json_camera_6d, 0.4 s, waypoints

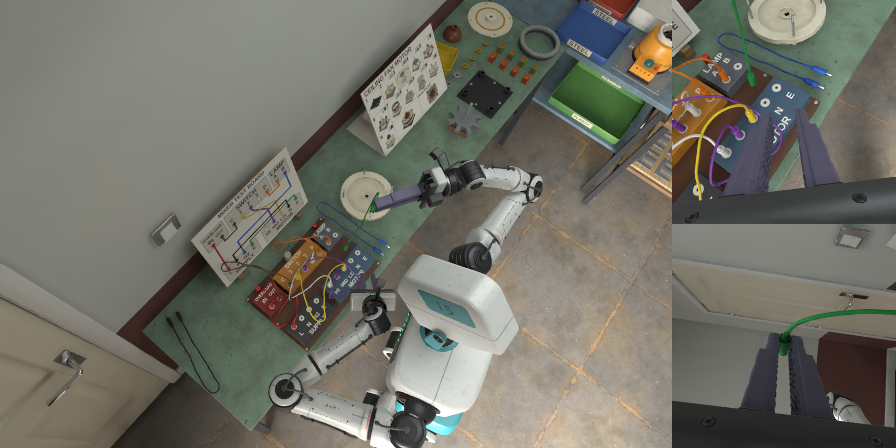R 107 -47 1360, -93 30 -19, -6 39 92, 11. L 99 169 1712, -4 -36 93, 100 0 5, 23. Base. Camera 1825, 5 -39 -92
{"right": {"position": [0.107, -0.047, 1.360], "rotation": [-0.353, -0.869, 0.347, -0.056, 0.390, 0.919], "gripper": 0.011}, "left": {"position": [0.099, 0.169, 1.712], "rotation": [0.017, -0.934, -0.358, 0.999, 0.000, 0.048], "gripper": 0.023}, "base": [0.000, 0.000, 0.000]}

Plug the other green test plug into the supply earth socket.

{"right": {"position": [0.106, -0.045, 1.364], "rotation": [-0.352, -0.869, 0.347, -0.053, 0.389, 0.920], "gripper": 0.000}, "left": {"position": [0.100, 0.170, 1.716], "rotation": [0.017, -0.932, -0.361, 0.999, 0.000, 0.046], "gripper": 0.023}, "base": [0.000, 0.000, 0.000]}
